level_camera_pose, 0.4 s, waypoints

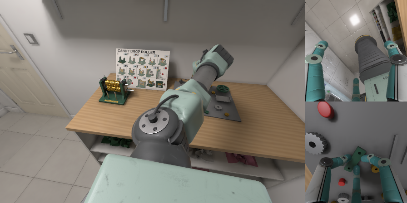R 280 559 666, 0 100 0, 74 0 67, 26, tips 0 -22 146, 17 12 145, -16 11 145. L -425 148 -22, 0 100 0, 18 0 98, 142, tips 0 82 147, 71 -41 147, -71 -41 147. Base. Head -80 42. Camera 581, 0 67 74, 100 0 0
R570640416500600500574500567026t500500500i500500500m500500500 L394537245500600500518500598142t500500500i500500500m500500500 B500500500 E500500

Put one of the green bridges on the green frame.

R570631416500600500574500568011t500507498i501495499m502492498
